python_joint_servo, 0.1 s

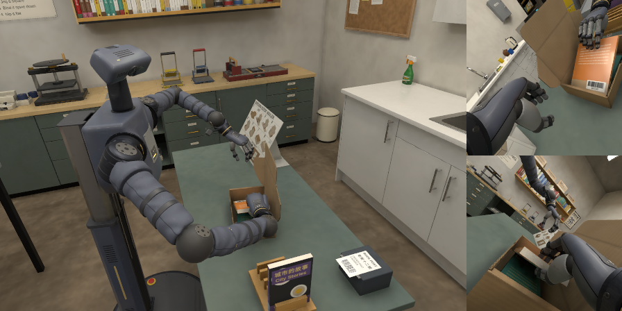R joints 58 46 -90 85 -16 48 65, 470 -65 909, 0 66 -75, -7 75 66, 17, tips 16 27 125, 23 59 126, 4 58 126, -12 55 122, -26 54 109. L joints 72 75 -90 127 53 -36 32, 471 217 978, 14 -10 -98, -81 56 -18, 36, tips 15 -22 124, 21 -72 125, 4 -72 125, -13 -73 122, -27 -75 109. Torso joints 747. Base. Camera 348 -1026 1664, 6 88 -47, 99 -10 -6
right.servo_j([1.014, 0.810, -1.565, 1.492, -0.271, 0.835, 1.136])
right.gripper.move(0.017)
right.move_thumb(0.016, 0.027, 0.125)
right.move_index(0.023, 0.059, 0.126)
right.move_middle(0.004, 0.058, 0.126)
right.move_ring(-0.012, 0.055, 0.122)
right.move_little(-0.026, 0.054, 0.109)
left.servo_j([1.255, 1.310, -1.568, 2.212, 0.916, -0.621, 0.556])
left.gripper.move(0.036)
left.move_thumb(0.015, -0.022, 0.124)
left.move_index(0.021, -0.072, 0.125)
left.move_middle(0.004, -0.072, 0.125)
left.move_ring(-0.013, -0.073, 0.122)
left.move_little(-0.027, -0.075, 0.109)
torso.move(0.747)
base.move(0.000, 0.000, 0.000)

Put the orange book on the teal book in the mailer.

right.servo_j([1.029, 0.822, -1.582, 1.512, -0.285, 0.803, 1.167])
right.gripper.move(0.015)
right.move_thumb(0.016, 0.030, 0.124)
right.move_index(0.024, 0.061, 0.126)
right.move_middle(0.004, 0.059, 0.126)
right.move_ring(-0.012, 0.058, 0.122)
right.move_little(-0.026, 0.057, 0.109)
left.servo_j([1.256, 1.310, -1.568, 2.213, 0.916, -0.622, 0.557])
left.move_thumb(0.015, -0.021, 0.124)
left.move_ring(-0.012, -0.073, 0.122)
left.move_little(-0.028, -0.075, 0.109)
